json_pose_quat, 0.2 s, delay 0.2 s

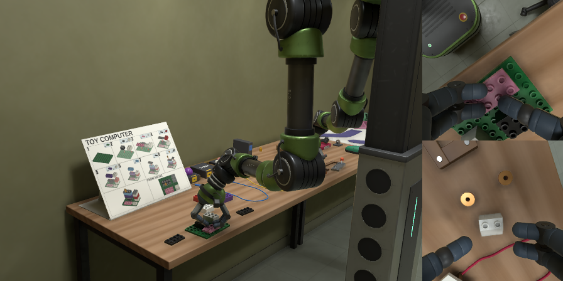R 465 -619 42, -7 3 -100, -91 40 7, 42, tips 0 -30 130, 12 29 131, -12 29 131. L 393 163 22, 0 1 -100, 66 75 0, 11, tips 0 14 129, 12 -14 130, -12 -14 130. Base. Camera -494 1161 672, 64 -72 -26, -74 -67 2
{"right": {"position": [0.465, -0.619, 0.042], "rotation": [0.020, 0.546, -0.837, -0.031], "gripper": 0.042, "thumb": [0.000, -0.030, 0.130], "index": [0.012, 0.029, 0.131], "middle": [-0.012, 0.029, 0.131]}, "left": {"position": [0.393, 0.163, 0.022], "rotation": [0.001, -0.351, -0.937, -0.003], "gripper": 0.011, "thumb": [0.000, 0.014, 0.129], "index": [0.012, -0.014, 0.130], "middle": [-0.012, -0.014, 0.130]}, "base": [0.000, 0.000, 0.000]}

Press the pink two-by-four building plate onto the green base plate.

{"right": {"position": [0.465, -0.619, 0.043]}, "left": {"position": [0.391, 0.163, 0.020], "rotation": [-0.003, -0.347, -0.938, -0.012], "gripper": 0.000, "thumb": [0.000, 0.008, 0.126], "index": [0.012, -0.009, 0.128], "middle": [-0.012, -0.009, 0.128]}}
